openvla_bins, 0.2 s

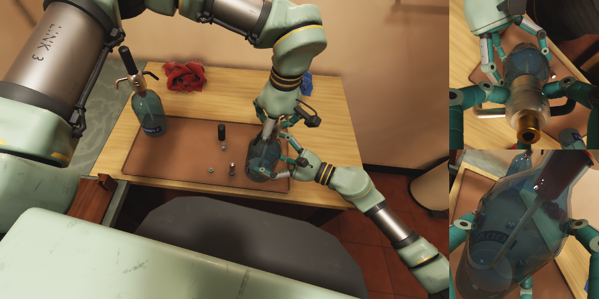R 132 6 649, -81 -35 47, 56 -70 44, 106, tips 0 -71 146, 50 28 147, -46 31 147. L 117 -52 546, 0 54 84, -41 77 -49, 38, tips 0 33 134, 21 -15 133, -19 -12 132. Base. Head 14 57. Camera 1472, 0 -54 -84

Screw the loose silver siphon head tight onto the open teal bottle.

128 128 128 128 128 128 164 128 128 128 128 128 128 128 128 128 129 128 128 128 167 187 43 128 128 128 128 128 128 128 128 128 128 128 128 128 128
